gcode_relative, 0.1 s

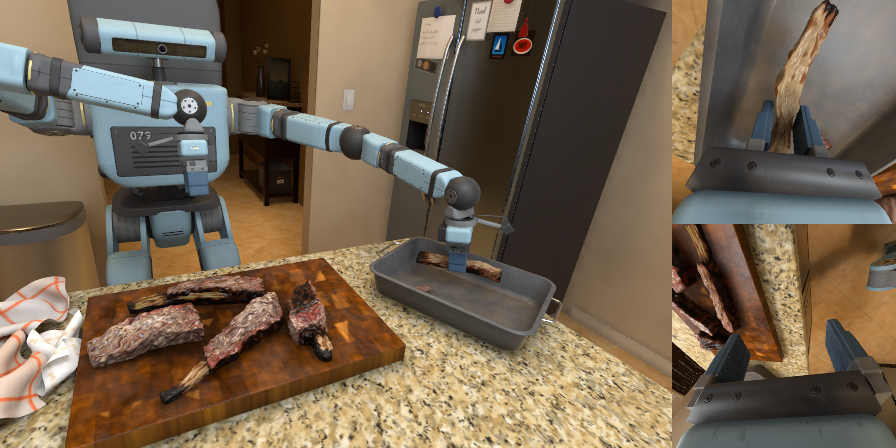R 533 27 1113, 24 0 -97, -97 2 -24, 94. L 822 572 974, 11 9 -99, 65 -76 0, 27. Camera 1390 -77 1386, -81 44 -38, 45 89 7

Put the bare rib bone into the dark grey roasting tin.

T2 G91 G1 X-0.4 Y0.1 Z-10.1 A0.0 B0.0 C0.0 S0.0
